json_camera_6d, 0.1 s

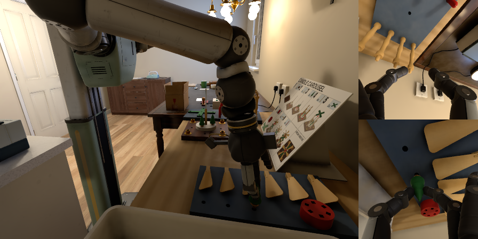R 175 157 413, 27 94 22, 47 -33 82, 12, tips 0 -15 145, 23 88 140, 0 14 147, -23 92 138. L 364 -253 1108, 44 82 37, -22 -30 93, 34, tips 0 27 145, 23 -103 129, 0 -25 147, -23 -103 129. Base. Camera 371, -5 -95 -32
{"right": {"position": [0.175, 0.157, 0.413], "rotation": [-0.839, 0.117, 0.532, 0.474, -0.326, 0.818], "gripper": 0.012, "thumb": [0.000, -0.015, 0.145], "index": [0.023, 0.088, 0.140], "middle": [0.000, 0.014, 0.147], "ring": [-0.023, 0.092, 0.138]}, "left": {"position": [0.364, -0.253, 1.108], "rotation": [-0.871, 0.488, -0.055, -0.225, -0.296, 0.928], "gripper": 0.034, "thumb": [0.000, 0.027, 0.145], "index": [0.023, -0.103, 0.129], "middle": [0.000, -0.025, 0.147], "ring": [-0.023, -0.103, 0.129]}, "base": [0.000, 0.000, 0.000]}

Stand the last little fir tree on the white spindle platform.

{"right": {"position": [0.173, 0.136, 0.417], "rotation": [-0.839, 0.116, 0.532, 0.473, -0.326, 0.818], "gripper": 0.000, "thumb": [0.000, -0.008, 0.143], "index": [0.023, 0.091, 0.138], "middle": [0.000, 0.004, 0.143], "ring": [-0.023, 0.091, 0.139]}, "left": {"position": [0.364, -0.253, 1.108], "rotation": [-0.871, 0.488, -0.055, -0.225, -0.296, 0.928], "gripper": 0.035, "thumb": [0.000, 0.028, 0.145], "index": [0.023, -0.103, 0.129], "middle": [0.000, -0.025, 0.146], "ring": [-0.023, -0.103, 0.129]}, "base": [0.000, 0.000, 0.000]}
